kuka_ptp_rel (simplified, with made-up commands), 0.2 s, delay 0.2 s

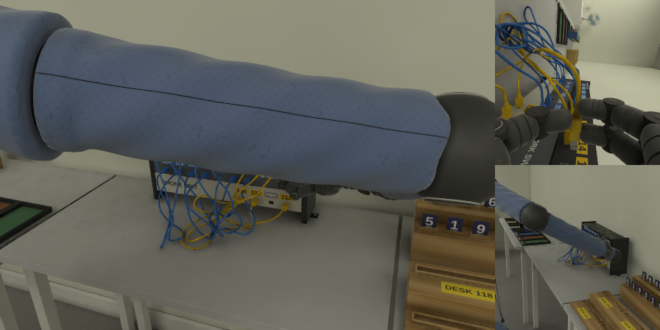R joints 59 72 -88 82 2 71 60, 747 -447 196, 15 99 -5, -3 6 100, 4, tips 0 -16 158, 15 9 159, -15 12 160. Torso joints 717. Base. Camera -197 -680 624, 87 29 -39, 30 -95 -4

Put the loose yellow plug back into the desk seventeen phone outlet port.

PTP_REL {A1 -0.60, A2 -1.78, A3 1.39, A4 -2.58, A5 0.26, A6 1.00, A7 0.99}
GRIP(0.0)
